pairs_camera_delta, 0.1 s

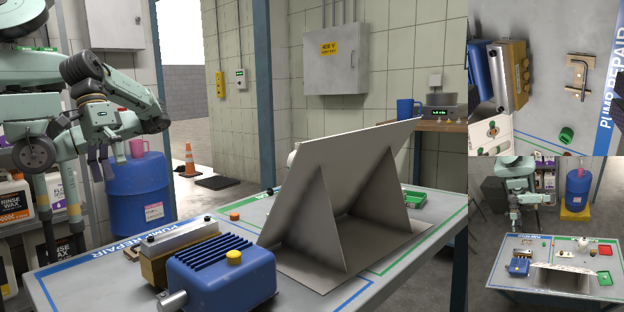R -259 37 714, 32 94 -13, -56 30 77, 120. Base. Camera 361, -6 -98 -20

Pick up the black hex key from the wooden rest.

position x=+1 y=+3 z=+3 rotation rx=+0.0 ry=-0.4 rz=-0.1 grip=-40 | base forward=+0 left=+0 turn_left=+0.0
